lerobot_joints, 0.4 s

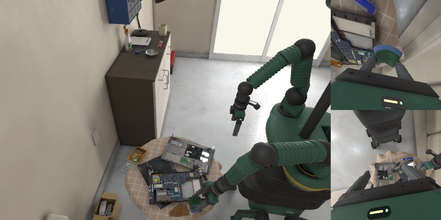R joints -24 11 2 118 -1 51 27, 380 -38 845, 0 0 -100, 0 100 0, 110. L joints 26 69 16 111 15 -35 -26, 549 291 545, 56 13 -82, -22 97 0, 63. Torso joints 478. Base. Camera 618 888 1742, 13 -74 -66, -99 -17 0
{"right_j1.pos": -24.3, "right_j2.pos": 10.9, "right_j3.pos": 2.4, "right_j4.pos": 118.5, "right_j5.pos": -0.7, "right_j6.pos": 50.5, "right_j7.pos": 27.1, "right_grip.pos": 100, "left_j1.pos": 25.7, "left_j2.pos": 68.7, "left_j3.pos": 16.3, "left_j4.pos": 111.2, "left_j5.pos": 15.0, "left_j6.pos": -35.2, "left_j7.pos": -26.5, "left_grip.pos": 57, "t1.pos": 478.1, "forward.pos": 0.0, "left.pos": 0.0, "turn_left.pos": 0.0}

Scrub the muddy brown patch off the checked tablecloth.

{"right_j1.pos": -24.3, "right_j2.pos": 11.0, "right_j3.pos": 2.4, "right_j4.pos": 118.5, "right_j5.pos": -0.7, "right_j6.pos": 50.5, "right_j7.pos": 27.1, "right_grip.pos": 100, "left_j1.pos": 24.4, "left_j2.pos": 78.8, "left_j3.pos": 15.9, "left_j4.pos": 103.9, "left_j5.pos": 14.3, "left_j6.pos": -38.3, "left_j7.pos": -25.8, "left_grip.pos": 56, "t1.pos": 478.4, "forward.pos": 0.0, "left.pos": 0.1, "turn_left.pos": 0.0}
